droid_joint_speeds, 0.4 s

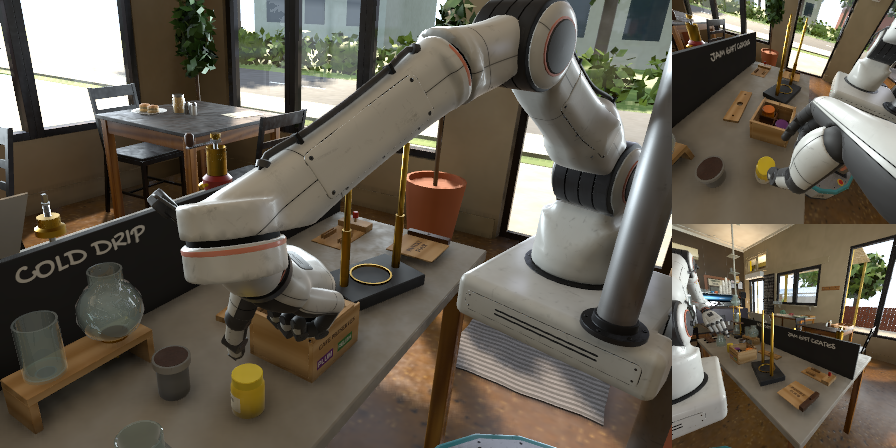R joints -85 49 69 -69 122 137, 259 551 925, 39 2 -92, 14 -99 4, 37, tips 21 26 177, 22 107 178, 9 62 105, -14 57 94, -31 56 85. Torso joints 514. Base. Camera -212 884 1322, 66 -65 -38, -69 -72 4

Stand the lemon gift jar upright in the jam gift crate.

[-0.03, 0.07, 0.04, 0.05, -0.17, 0.16, 0.73, 0.000, 0.000, 0.000, 0.000, 0.000, 0.000, 0.000, 0.000, 0.000, 0.000, 0.000, 0.000, 0.000, 0.000, 0.000, 0.000, 0.000, 0.000, 0.000]
